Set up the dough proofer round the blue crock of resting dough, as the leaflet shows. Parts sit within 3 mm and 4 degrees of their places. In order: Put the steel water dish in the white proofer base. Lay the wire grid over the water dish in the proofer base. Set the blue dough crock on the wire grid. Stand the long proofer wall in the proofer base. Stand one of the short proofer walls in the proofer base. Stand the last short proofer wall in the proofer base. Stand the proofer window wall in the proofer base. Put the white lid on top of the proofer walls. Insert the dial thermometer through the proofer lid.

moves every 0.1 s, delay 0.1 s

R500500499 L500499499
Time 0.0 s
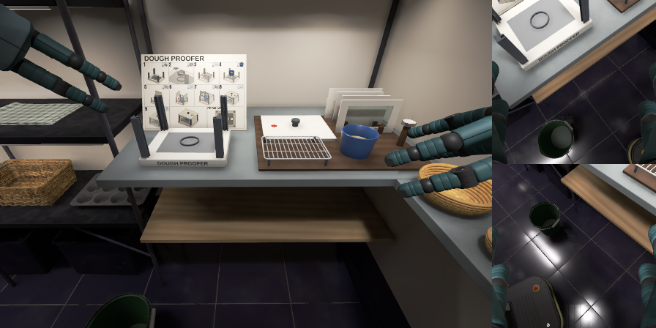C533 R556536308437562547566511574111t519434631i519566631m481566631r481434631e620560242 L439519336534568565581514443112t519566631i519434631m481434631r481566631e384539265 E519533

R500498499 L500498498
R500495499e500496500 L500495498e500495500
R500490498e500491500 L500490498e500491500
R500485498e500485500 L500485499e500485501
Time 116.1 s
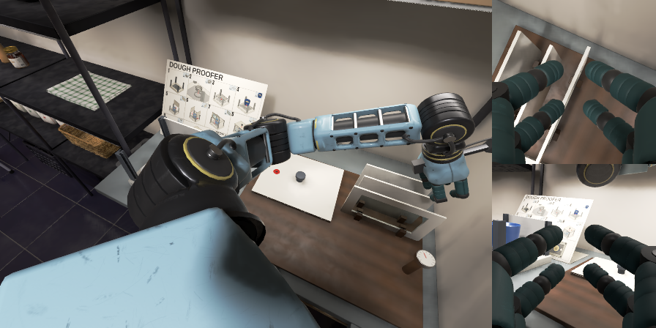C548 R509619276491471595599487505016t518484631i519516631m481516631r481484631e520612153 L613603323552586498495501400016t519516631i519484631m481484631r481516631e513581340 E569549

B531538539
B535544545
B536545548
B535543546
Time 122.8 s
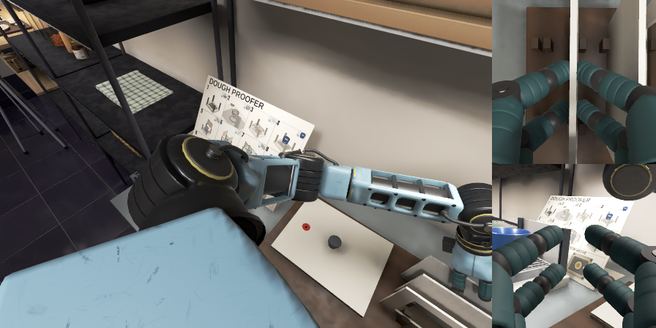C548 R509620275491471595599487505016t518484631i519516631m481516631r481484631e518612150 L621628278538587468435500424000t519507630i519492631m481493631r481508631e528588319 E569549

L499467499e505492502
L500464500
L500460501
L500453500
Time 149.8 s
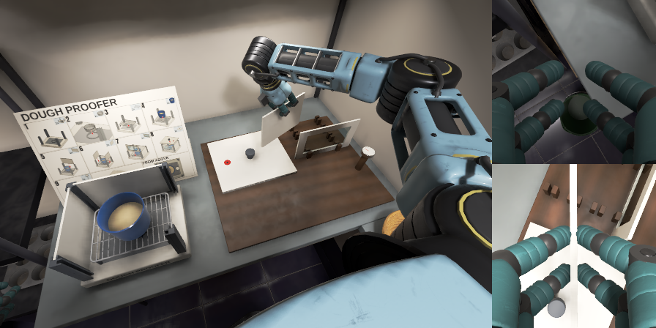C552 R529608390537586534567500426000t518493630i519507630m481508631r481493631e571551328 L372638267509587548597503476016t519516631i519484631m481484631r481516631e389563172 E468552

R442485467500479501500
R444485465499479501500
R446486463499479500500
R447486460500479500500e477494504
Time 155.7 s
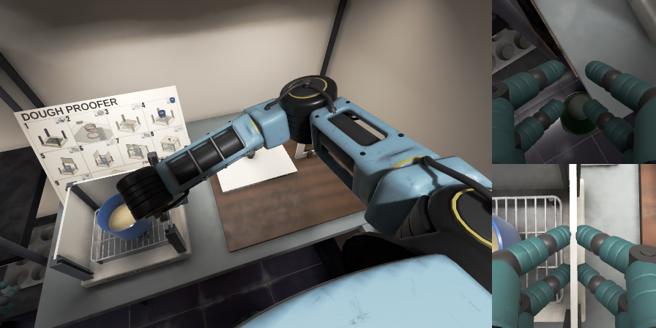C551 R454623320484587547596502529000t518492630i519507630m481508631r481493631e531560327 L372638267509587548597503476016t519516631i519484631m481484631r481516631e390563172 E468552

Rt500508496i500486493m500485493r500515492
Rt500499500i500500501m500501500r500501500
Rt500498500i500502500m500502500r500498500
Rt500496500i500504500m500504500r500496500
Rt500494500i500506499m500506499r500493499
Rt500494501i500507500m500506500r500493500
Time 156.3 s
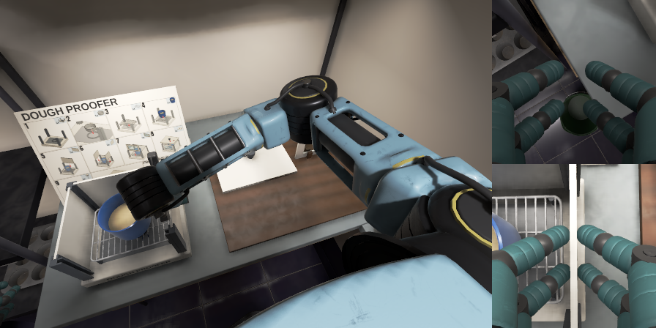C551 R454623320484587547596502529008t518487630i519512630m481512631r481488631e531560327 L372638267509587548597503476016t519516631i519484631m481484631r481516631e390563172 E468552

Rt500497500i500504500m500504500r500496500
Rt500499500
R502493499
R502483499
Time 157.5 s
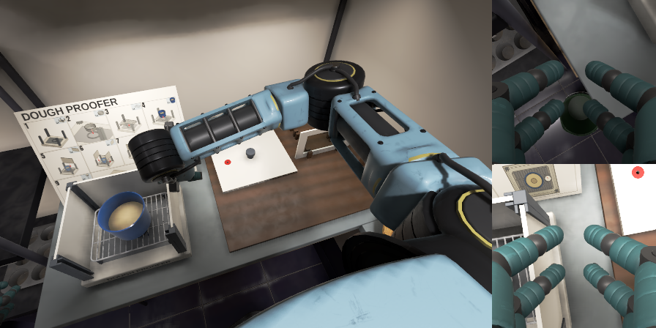C551 R466612337494586551600502509015t518484631i519516630m481516631r481484631e542555330 L372638267509587548597503476016t519516631i519484631m481484631r481516631e390563172 E468552

R549499551503523500500
R550499550503523499500
R553499548503523499500e530494500
R555498546503523499500
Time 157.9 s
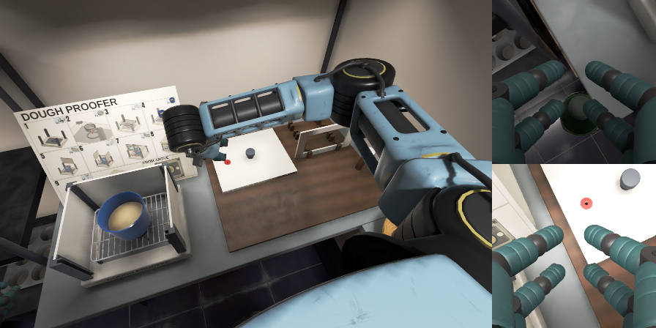C551 R480612352506585553599502485015t518484631i519516630m481516631r481484631e551554331 L372638267509587548597503476016t519516631i519484631m481484631r481516631e389563172 E468552

R557498543503523499500
R558499540503523498500
R560499537503523498500
R561499535502523498500
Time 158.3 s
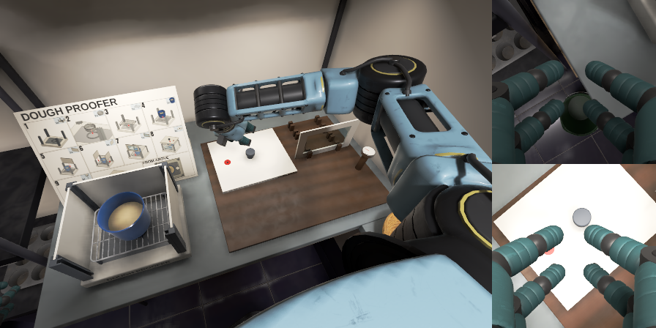C551 R499612367522583552592501460015t518484631i519516630m481516631r481484631e561552330 L372638267509587548597503476016t519516631i519484631m481484631r481516631e389563172 E468552

R563499533502523498500
R564499530502523498500
R566499527503523498500
R567498524503523498500
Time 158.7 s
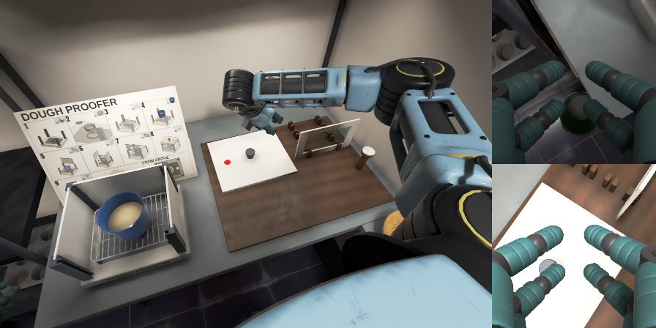C551 R523612379538581544575501434015t518484631i519516630m481516631r481484631e573552327 L372638267509587548597503476016t519516631i519484631m481484631r481516631e389563172 E468552

R567498521502523497500
R568499519502523497500
R568499516501522497500
R569499514501522497500e518496491
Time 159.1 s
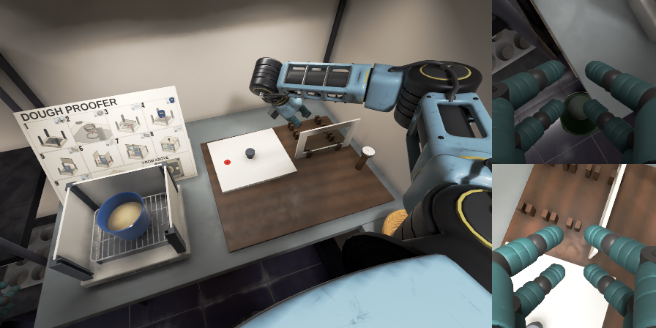C551 R546611386551579534555500417015t518484631i519516630m481516631r481484631e580552324 L371638267509587548597503476016t519516631i519484631m481484631r481516631e389563172 E468552

R568500511501521498500
R564501508501520498500
R552506505501516498500
R534515502501510498500
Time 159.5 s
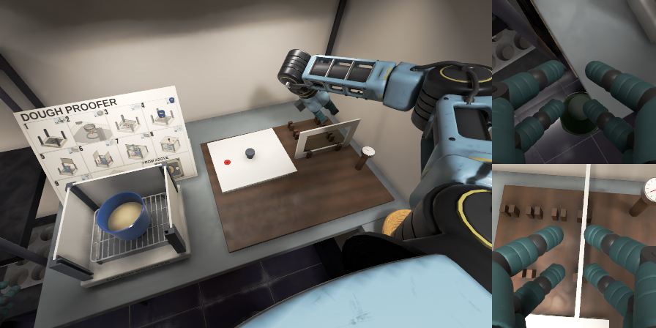C551 R566612389558578523536500407015t518484631i519516630m481516631r481484631e584551322 L371638267509587548597503476016t519516631i519484631m481484631r481516631e389563172 E468552

R518517501
R507512499
R502505499
hold
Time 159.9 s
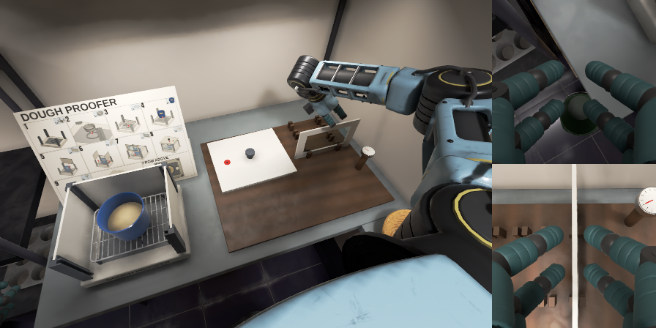C552 R572617389561577519531500405015t518484631i519516630m481516631r481484631e585553321 L371638267509587548597503476016t519516631i519484631m481484631r481516631e389563172 E468552

hold
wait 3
R499500499
hold
R499499499
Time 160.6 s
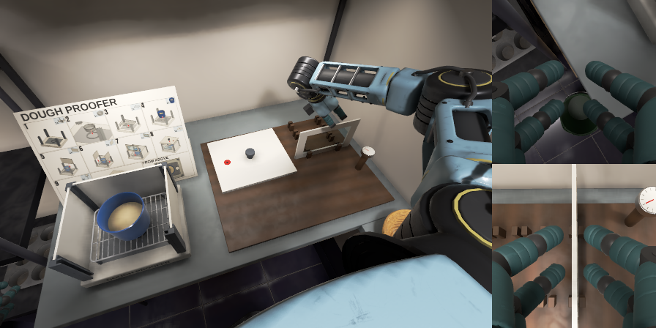C551 R572617389561577520531500405015t518484631i519516630m481516631r481484631e585553321 L371638267509587548597503476016t519516631i519484631m481484631r481516631e389563172 E468552

hold
R500499499
hold
hold
R489494492500496501500
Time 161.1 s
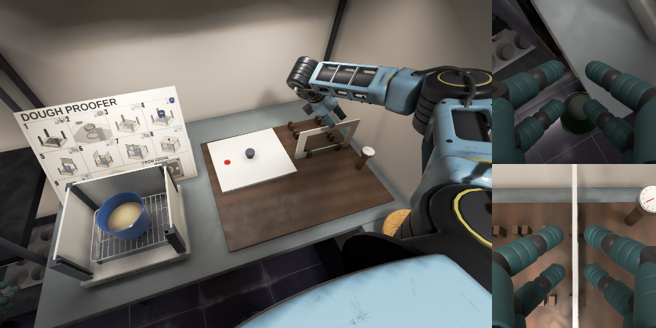C551 R572617389561577520531500405015t518484631i519516630m481516631r481484631e585553321 L371638267509587548597503476016t519516631i519484631m481484631r481516631e389563172 E468552

R477489484500491501500
R462486475499486502500
R452486469499482502500
R445488465499479502500
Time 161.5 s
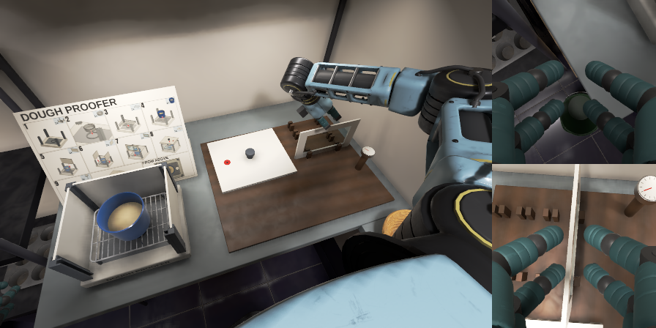C552 R563614384557578526541500409015t518484631i519516630m481516631r481484631e587552320 L371638267509587548597503476016t519516631i519484631m481484631r481516631e389563172 E468552

R441491464499478502500
R440494463498477502500e491496506
R440496462497477502500
R440496462497477502500
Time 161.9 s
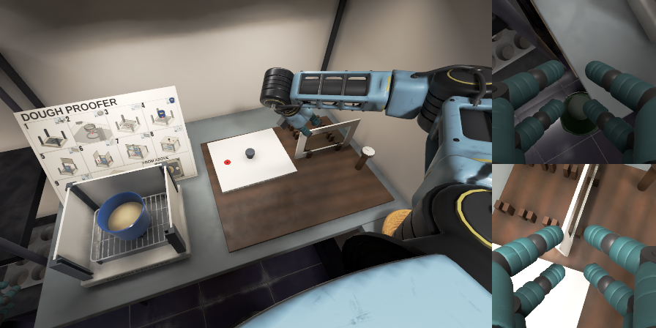C551 R543611373548579539563500422015t518484631i519516630m481516631r481484631e586552321 L371638267509587548597503476016t519516631i519484631m481484631r481516631e389563172 E468552

R439497462497477502500
R439497462497476502500
R440497462497476502500
R440497463497476502500
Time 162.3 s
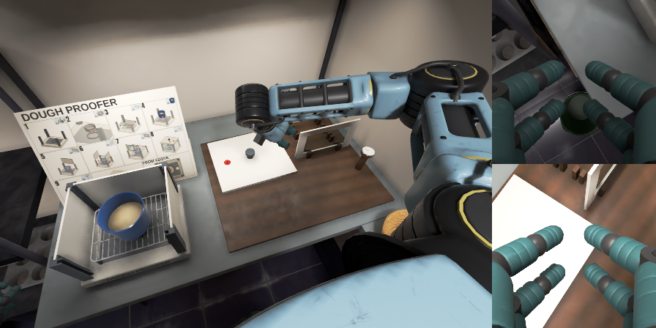C551 R523610361534581548582499442015t518484631i519516630m481516631r481484631e580551324 L371638267509587548597503476016t519516631i519484631m481484631r481516631e389563172 E468552

R440497463497477502500
R440497463497477502500e462499512
R440497463497476502500
R440497463497476502500
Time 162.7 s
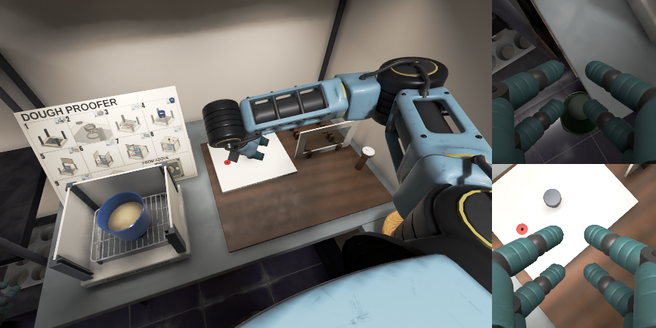C551 R502609349520583552594499466015t518484631i519516630m481516631r481484631e568552328 L371638267509587548597503476016t519516631i519484631m481484631r481516631e389563172 E468552

R440497463497476501500
R441497463497477501500
R441497464497477501500
R441497464497477501500
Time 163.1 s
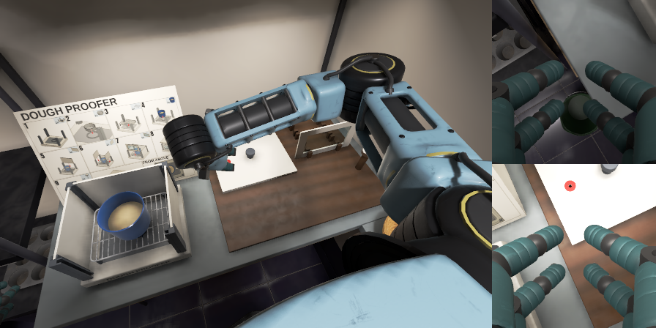C551 R481608337505585553600499493015t518484631i519516630m481516631r481484631e553552331 L372637267509587548597503476016t519516631i519484631m481484631r481516631e389562172 E468552

R441497464497476501500
R444498466497477501500
R450500470498480501500
R465509478499485501500
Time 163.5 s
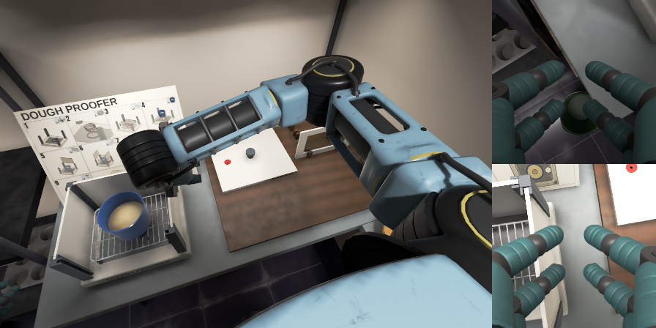C551 R459607324490587549598499522015t518484631i519516630m481516631r481484631e534552329 L372637267509587548597503476016t519516631i519484631m481484631r481516631e390562172 E468552

R480517487
R492516495499496501500
hold
hold
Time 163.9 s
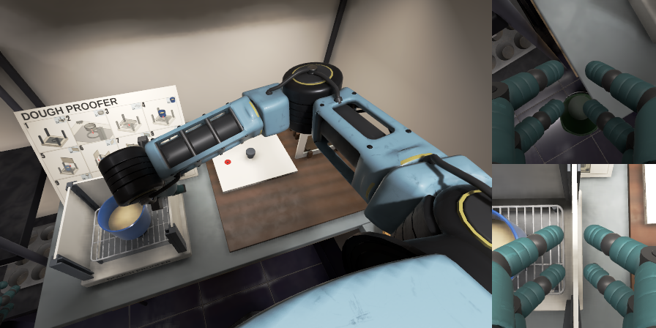C551 R454612321486587547596500529015t518484631i519516630m481516631r481484631e530554328 L372637267509587548597503476016t519516631i519484631m481484631r481516631e390562172 E468552

hold
hold
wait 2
R503499500
hold
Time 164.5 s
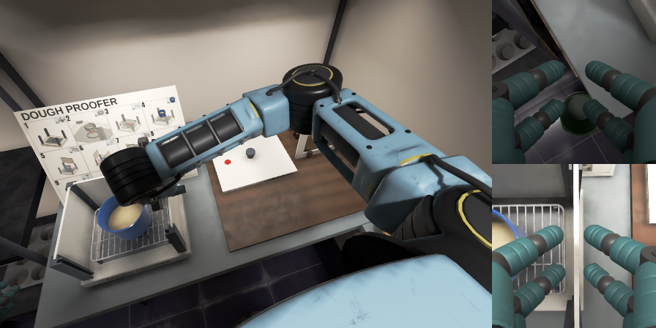C551 R454612321485587547596500529015t518484631i519516630m481516631r481484631e530555327 L372637267509587548597503476016t519516631i519484631m481484631r481516631e390562172 E468552

hold
hold
hold
R502506500
R502513499
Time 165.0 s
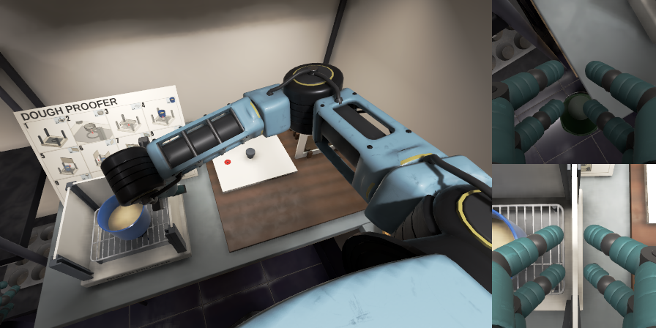C551 R454612321485587547596500529015t518484631i519516630m481516631r481484631e531555328 L372637267509587548597503476016t519516631i519484631m481484631r481516631e390562172 E468552

R502518499
R501519499
R501517499
R501514499
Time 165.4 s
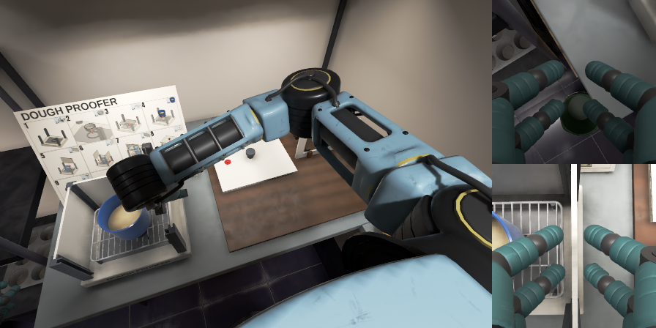C551 R454617321486587547596500529015t518484631i519516630m481516631r481484631e530557327 L372637267509587548597503476016t519516631i519484631m481484631r481516631e390562172 E468552

R502512499
R502510500
R502506500
hold
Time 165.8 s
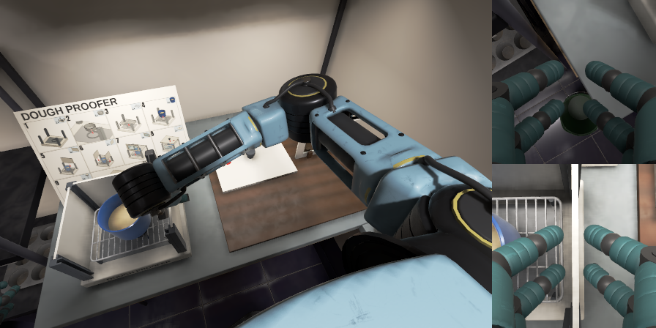C551 R454622321486587547596500529015t518484631i519516630m481516631r481484631e530559327 L372637267509587548597503476016t519516631i519484631m481484631r481516631e390562172 E468552

hold
hold
Rt500504500i500497500m500495500r500504500
hold
Ri500497500m500495500r500504500
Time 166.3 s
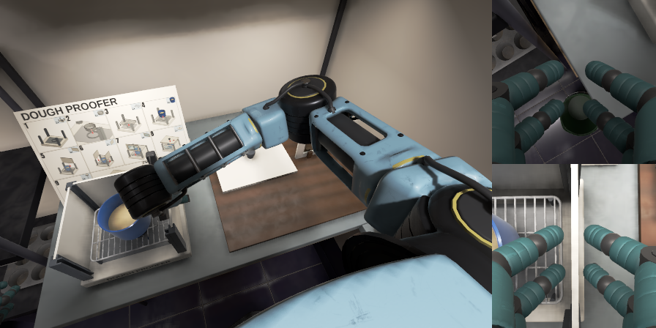C551 R454623321485587547596500529012t518486631i519514630m481514631r481486631e530560327 L372637267509587548597503476016t519516631i519484631m481484631r481516631e390562172 E468552

Rt500504500i500497500m500495500r500504500
Ri500497500m500495500r500504500
Rt500504500i500497500m500495500r500504500
Rt500504500i500497501m500500499r500505500
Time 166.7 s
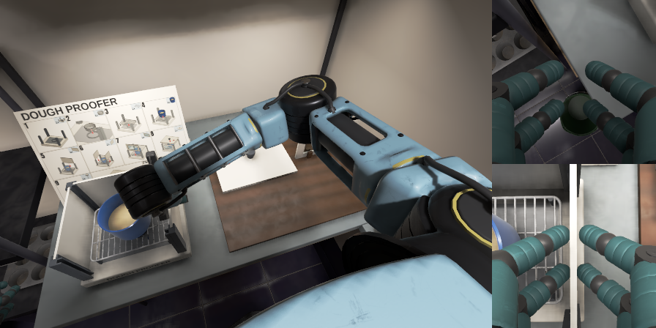C551 R454623321485587547596500529005t518490631i519511630m481509631r481490631e530560327 L372637267509587548597503476016t519516631i519484631m481484631r481516631e390562172 E468552

Rt500499500i500497501m500500499r500499500
Rt500503499i500497499m500493498r500505498
Rt500510495i500486493m500482492r500515492
Rt500517491i500477486m500474485r500525485
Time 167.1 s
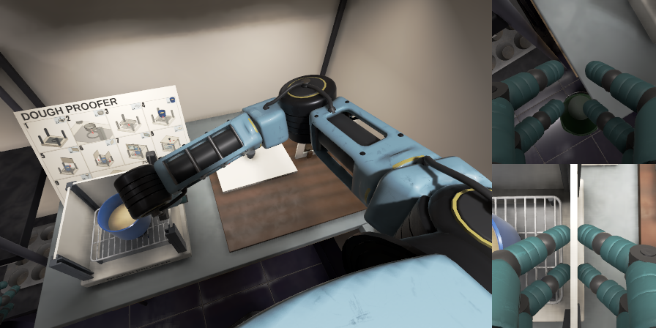C551 R454623321485587547596500529001t518492631i519509631m481508631r481492631e530560327 L372637267509587548597503476016t519516631i519484631m481484631r481516631e390562172 E468552

Rt500518490i500475484m500472483r500528483
R501497499r500527484
R501489499i500476485
R501480499
R502473500
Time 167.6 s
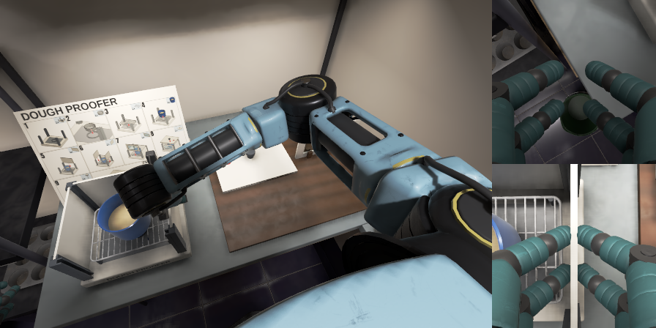C551 R454621320485587547596500529000t518493630i519508630m481508631r481493630e530558327 L372637267509587548597503476016t519516631i519484631m481484631r481516631e390562172 E468552

R502470500
R502468499
R501466499
R501461500
